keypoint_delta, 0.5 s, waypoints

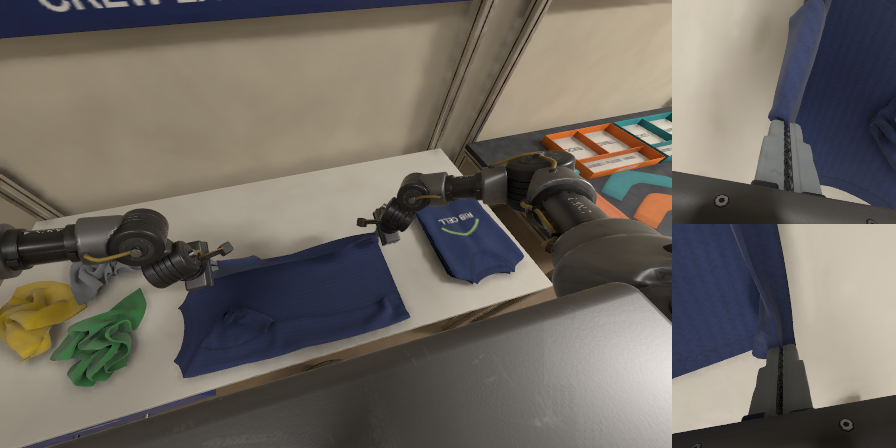R 147 705 465, -9 94 33, -25 -34 91, 2. L -346 621 300, -11 90 41, 24 43 -87, 3. Base. Head -14 54. Camera 1603, 0 81 58, 100 0 0

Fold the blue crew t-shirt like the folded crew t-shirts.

R492499529500499506502502497 L500500500499498504502502496 B472500501
